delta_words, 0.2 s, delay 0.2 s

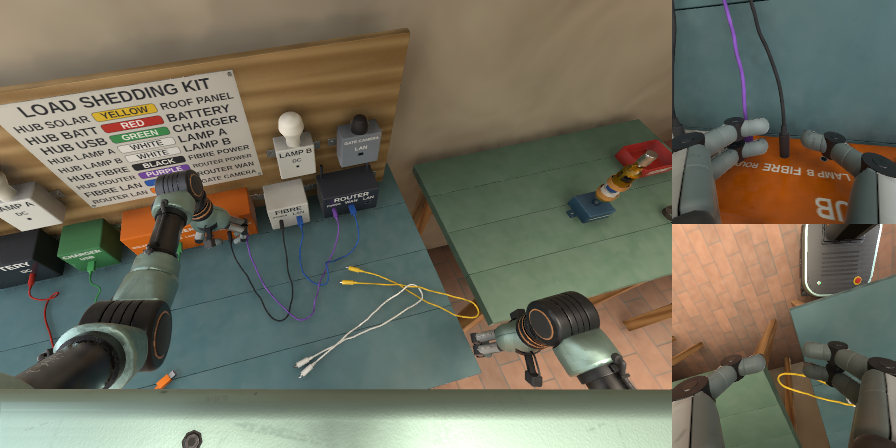R 342 738 141, 0 100 0, -100 0 0, 36, tips 0 -27 130, 12 26 131, -12 26 131. L -281 773 419, 17 99 1, -97 16 -19, 31, tips 0 25 130, 12 -22 130, -12 -23 130. Base. Head 0 58. Camera 816, 0 85 52, 100 0 0

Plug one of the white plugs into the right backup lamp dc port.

R near 1 open 1t500499501i500501500m500500501 L right 10 up 33 near 73 tipnear 2 ccw 10 tipleft 8 open 6t500502500i500496500m500496500 B500500500 E499499
